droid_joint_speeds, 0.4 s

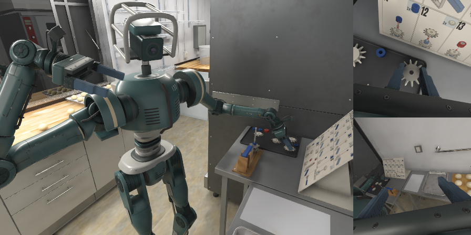R joints 43 78 42 134 -52 87 31, 230 -243 553, 67 64 -37, 67 -74 -8, 110. L joints -14 51 23 86 -129 56 4, 419 621 46, 55 20 -81, 35 -94 1, 34. Torso joints 488. Base. Camera 721 -463 677, -68 60 -41, 68 73 -5

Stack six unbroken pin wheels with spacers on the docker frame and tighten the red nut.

[0.00, 0.01, -0.01, 0.00, 0.00, -0.01, 0.00, 0.00, -0.62, -0.05, 0.76, 0.79, 0.29, 0.46, -0.12, 1.00, -0.001, 0.000, 0.000, 0.000]
